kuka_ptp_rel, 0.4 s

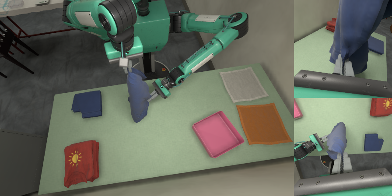R joints 142 11 -115 52 -47 114 28, 600 -119 536, 1 -9 -100, 17 -98 9, 4. L joints 121 29 -123 109 103 -4 9, 607 -52 235, 35 -83 -44, -92 -39 0, 5. Torso joints 480. Base. Camera 916 -61 947, -41 0 -91, 14 99 -6

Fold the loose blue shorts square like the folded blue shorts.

R: GRIP(6.7)
L: GRIP(6.1)
